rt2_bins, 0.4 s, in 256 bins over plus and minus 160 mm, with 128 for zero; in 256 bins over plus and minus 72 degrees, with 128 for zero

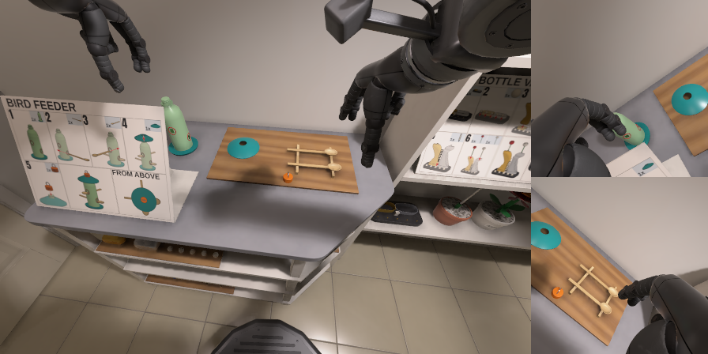R 416 -136 304, 0 0 -100, 100 0 0, 96, tips 15 -12 123, 24 105 124, 6 106 125, -10 40 67, -22 39 60. L 510 254 356, -1 0 -100, -100 6 1, 64, tips 15 -7 124, 24 -84 125, 6 -87 125, -10 -40 66, -21 -39 60. Base. Camera 143 3 506, 66 2 -75, 3 -100 0

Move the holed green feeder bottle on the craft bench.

0 128 128 128 128 128 128 0 128 128 128 128 128 128 128 128 128 128 128 128 128 128 128 193 150 117 128 128 122 137 128 124 128 128 132 128 128 133 128 128 128 128 128 128 128 128 128 128
